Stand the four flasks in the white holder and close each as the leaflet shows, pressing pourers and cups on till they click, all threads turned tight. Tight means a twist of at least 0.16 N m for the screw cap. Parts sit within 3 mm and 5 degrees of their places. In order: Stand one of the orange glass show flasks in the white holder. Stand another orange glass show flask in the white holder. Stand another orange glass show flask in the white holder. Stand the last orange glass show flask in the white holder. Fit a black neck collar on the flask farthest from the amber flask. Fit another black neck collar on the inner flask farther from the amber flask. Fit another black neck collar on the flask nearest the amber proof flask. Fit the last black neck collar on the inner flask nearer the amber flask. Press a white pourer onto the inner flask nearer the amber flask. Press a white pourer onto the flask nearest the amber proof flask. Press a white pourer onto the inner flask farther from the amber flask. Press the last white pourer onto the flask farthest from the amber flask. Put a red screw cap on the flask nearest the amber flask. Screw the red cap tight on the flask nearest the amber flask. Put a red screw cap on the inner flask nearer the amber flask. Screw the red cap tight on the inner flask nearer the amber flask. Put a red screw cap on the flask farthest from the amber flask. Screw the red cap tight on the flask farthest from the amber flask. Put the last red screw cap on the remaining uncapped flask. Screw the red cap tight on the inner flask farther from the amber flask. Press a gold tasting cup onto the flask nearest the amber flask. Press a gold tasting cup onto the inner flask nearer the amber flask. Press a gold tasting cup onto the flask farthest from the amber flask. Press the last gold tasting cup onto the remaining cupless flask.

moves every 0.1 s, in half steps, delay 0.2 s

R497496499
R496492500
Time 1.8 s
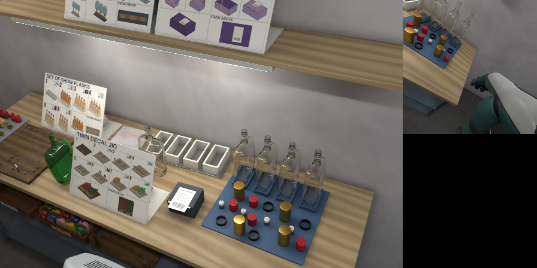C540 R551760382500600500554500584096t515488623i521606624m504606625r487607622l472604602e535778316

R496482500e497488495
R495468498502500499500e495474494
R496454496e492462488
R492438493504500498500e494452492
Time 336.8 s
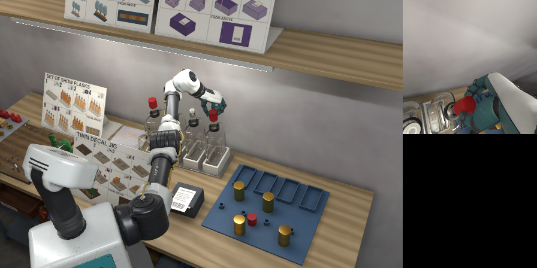C540 R491754584500600500595500530027t516525624i523567625m506567625r490543556l478542551e450719498

R497496495t500501500i500499500m500499500
Rt500498500i500502500m500502500
R496496493500496500500t500496500i500504500m500504500
R499496494500482500500t500494500i500507500m500507500r500499502l500499501
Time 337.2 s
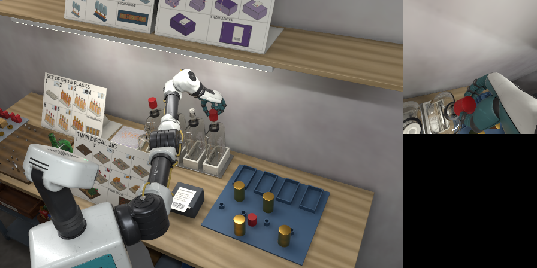C540 R491754584500600500596500529029t516524624i523568625m506568625r490543556l478542551e450718498

R499496494500466500500i500508500m500507500r500498503l501498503
R499496494500456500500t499497500i500504500m500504500r500497504l500498506
R499494494500452500500m500501500r500499506
R500494496500438500500r500499505
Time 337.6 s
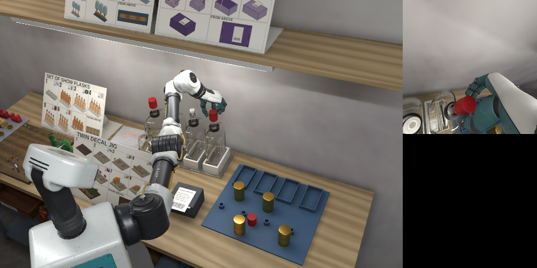C540 R490754584500600500591500541042t516518625i524575625m506575625r490542558l478541552e452726496

R500496496500420500500r500500504l501500502
R500496496501408502500
R500496496501402502500r500500502l500500502
R499494498501402502500l500500501
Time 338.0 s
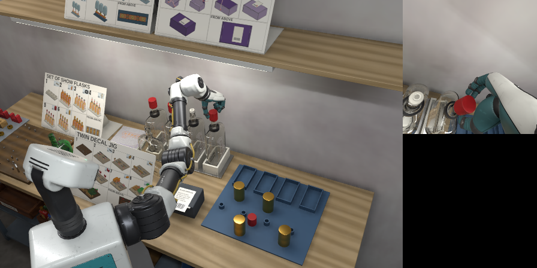C540 R490754584500600499566500575044t515517624i524576625m506576625r490540564l478539558e460737492

R498494497501404502500
R498494497501412502500
R498494497501418502500
R499496498501432502500
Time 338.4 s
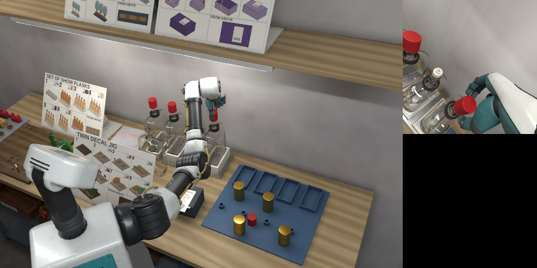C540 R490754584501600499505501600044t515517624i524576625m506576625r490540566l478539559e473737488

R498496497501460502500
R499496494501486502500
hold
hold
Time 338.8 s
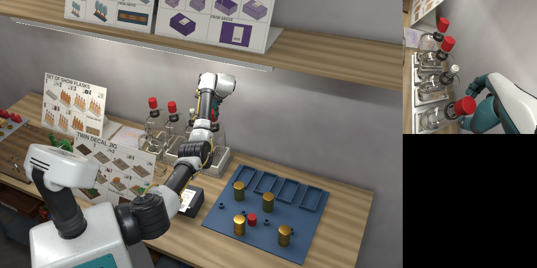C540 R490754584500600500459500591044t515517624i524576625m506576625r490540566l479539559e474726491

Rt500503500i500498500m500498500
Rt500505500i500496500m500495500
Rt500505500i500496500
Rt500505500i500496500m500495500
